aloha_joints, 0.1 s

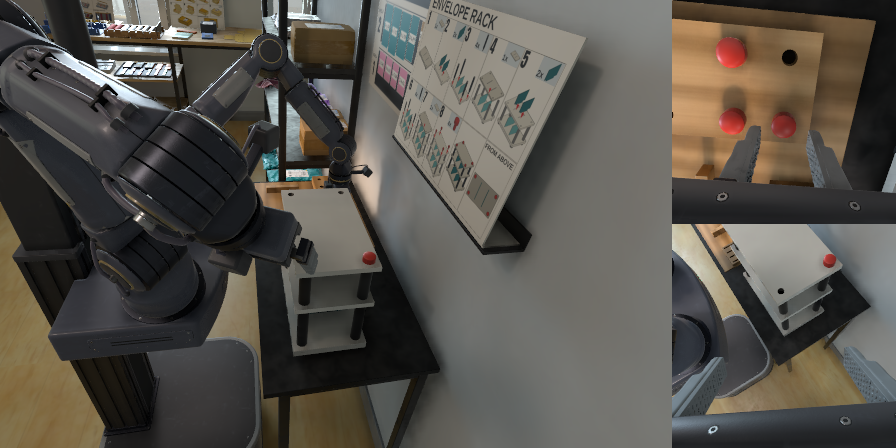R joints 39 -16 -7 94 18 98 -108, 262 -373 446, 27 52 -81, 89 -46 0, 110. L joints 13 47 13 94 -43 46 29, 504 224 80, 0 0 -100, 1 -100 0, 42. Torso joints 517. Base. Camera 250 -751 772, 21 78 -59, 98 -19 9
[0.222, 0.826, 0.227, 1.642, -0.742, 0.809, 0.501, 0.39, 0.681, -0.272, -0.124, 1.646, 0.314, 1.719, -1.890, 1.00, 0.517, 0.000, 0.000, 0.000]

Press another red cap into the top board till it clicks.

[0.222, 0.871, 0.203, 1.637, -0.763, 0.765, 0.514, 0.39, 0.681, -0.271, -0.124, 1.646, 0.314, 1.719, -1.890, 1.00, 0.517, 0.000, 0.000, 0.000]
